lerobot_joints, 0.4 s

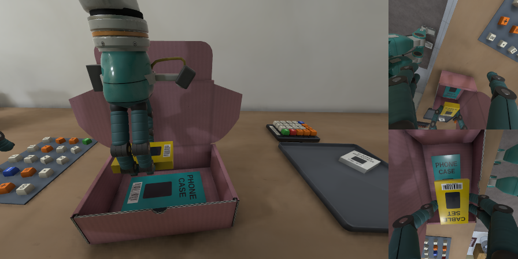R joints 107 20 -93 86 -78 71 78, 397 81 129, 0 -1 -100, -99 -12 0, 53, tips 0 -35 145, 12 35 147, -12 35 147. L joints 39 91 -35 131 -86 71 70, 327 286 144, 8 -23 -97, 94 34 -1, 126, tips 0 75 145, 12 -74 147, -12 -74 147. Torso joints 489. Base. Head 0 28. Camera 199 0 275, 88 0 -47, 0 -100 0
{"right_j1.pos": 106.5, "right_j2.pos": 20.0, "right_j3.pos": -93.4, "right_j4.pos": 86.0, "right_j5.pos": -77.6, "right_j6.pos": 71.5, "right_j7.pos": 77.5, "right_grip.pos": 42, "right_thumb_x.pos": 0.0, "right_thumb_y.pos": -35.3, "right_thumb_z.pos": 145.2, "right_index_x.pos": 11.5, "right_index_y.pos": 34.8, "right_index_z.pos": 146.6, "right_middle_x.pos": -11.5, "right_middle_y.pos": 34.8, "right_middle_z.pos": 146.6, "left_j1.pos": 38.5, "left_j2.pos": 90.7, "left_j3.pos": -35.2, "left_j4.pos": 130.7, "left_j5.pos": -85.6, "left_j6.pos": 71.3, "left_j7.pos": 70.2, "left_grip.pos": 100, "left_thumb_x.pos": 0.0, "left_thumb_y.pos": 75.1, "left_thumb_z.pos": 145.3, "left_index_x.pos": 11.5, "left_index_y.pos": -73.5, "left_index_z.pos": 146.6, "left_middle_x.pos": -11.5, "left_middle_y.pos": -73.7, "left_middle_z.pos": 146.7, "t1.pos": 489.1, "forward.pos": 0.0, "left.pos": 0.0, "turn_left.pos": 0.0, "pan.pos": 0.1, "tilt.pos": 28.0}

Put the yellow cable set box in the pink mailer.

{"right_j1.pos": 106.7, "right_j2.pos": 16.5, "right_j3.pos": -92.8, "right_j4.pos": 82.0, "right_j5.pos": -77.3, "right_j6.pos": 71.8, "right_j7.pos": 76.9, "right_grip.pos": 31, "right_thumb_x.pos": 0.0, "right_thumb_y.pos": -26.5, "right_thumb_z.pos": 143.5, "right_index_x.pos": 11.5, "right_index_y.pos": 27.2, "right_index_z.pos": 145.5, "right_middle_x.pos": -11.5, "right_middle_y.pos": 27.2, "right_middle_z.pos": 145.6, "left_j1.pos": 38.4, "left_j2.pos": 90.8, "left_j3.pos": -35.1, "left_j4.pos": 130.6, "left_j5.pos": -85.5, "left_j6.pos": 71.1, "left_j7.pos": 70.0, "left_grip.pos": 100, "left_thumb_x.pos": 0.0, "left_thumb_y.pos": 75.0, "left_thumb_z.pos": 145.3, "left_index_x.pos": 11.5, "left_index_y.pos": -73.9, "left_index_z.pos": 146.4, "left_middle_x.pos": -11.5, "left_middle_y.pos": -74.0, "left_middle_z.pos": 146.6, "t1.pos": 489.1, "forward.pos": 0.1, "left.pos": 0.0, "turn_left.pos": 0.0, "pan.pos": 0.1, "tilt.pos": 28.0}
